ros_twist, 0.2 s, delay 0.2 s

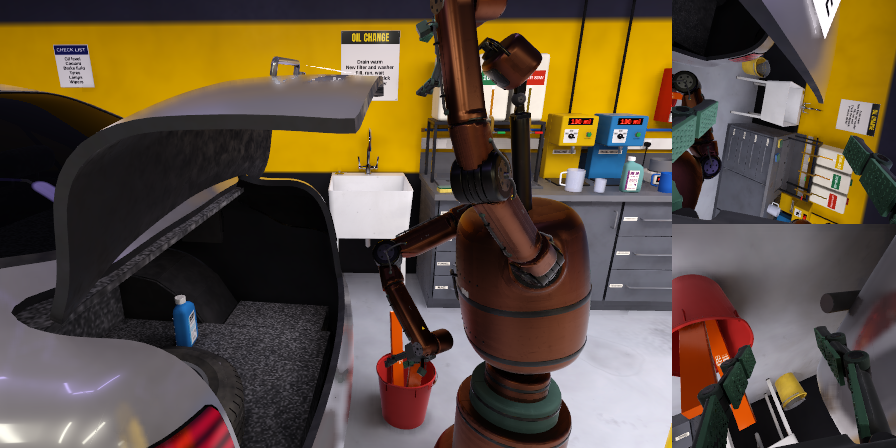R 393 -154 507, 46 -52 -72, 88 36 30, 74. L 403 123 1589, 29 -84 -45, -7 -49 87, 138. Camera 580 1313 1563, 3 -95 -31, -100 -3 0

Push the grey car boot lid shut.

right_twist: {linear: {x: 0.058, y: 0.050, z: 0.122}, angular: {x: 0.22, y: -0.12, z: 0.11}}
right_gripper: {position: 0.074}
left_twist: {linear: {x: 0.000, y: 0.000, z: 0.000}, angular: {x: 0.00, y: 0.00, z: 0.00}}
left_gripper: {position: 0.138}
